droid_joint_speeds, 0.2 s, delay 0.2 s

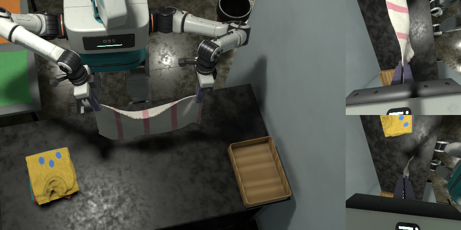R joints 152 29 -123 103 -40 66 148, 421 -64 357, 20 27 -94, -98 5 -19, 3. L joints 114 62 -73 103 105 -113 -44, 422 321 357, 20 -5 -98, -98 -2 -20, 5. Torso joints 284. Base. Camera 1182 7 1882, -41 12 -90, 13 99 7

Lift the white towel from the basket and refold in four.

[-0.06, -0.01, 0.01, -0.03, 0.02, 0.03, -0.06, 1.00, 0.05, 0.04, -0.10, 0.04, 0.02, 0.03, -0.01, 0.95, 0.003, 0.000, 0.000, 0.00]
